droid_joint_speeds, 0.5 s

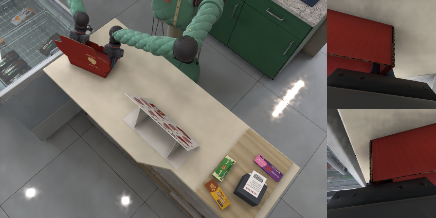R joints 86 76 -94 129 -122 64 -125, 675 -370 25, 52 5 -85, -10 99 0, 10. L joints 109 10 -115 117 -114 75 -62, 655 -131 31, 53 6 -85, -10 99 1, 9. Torso joints 606. Base. Camera 1377 580 1499, -39 -18 -90, -51 86 5

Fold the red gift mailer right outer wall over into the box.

[0.02, 0.00, 0.02, 0.01, 0.03, 0.02, -0.02, 0.93, 0.00, 0.00, 0.00, 0.00, 0.00, 0.00, 0.00, 1.00, -0.001, 0.000, 0.000, 0.000]
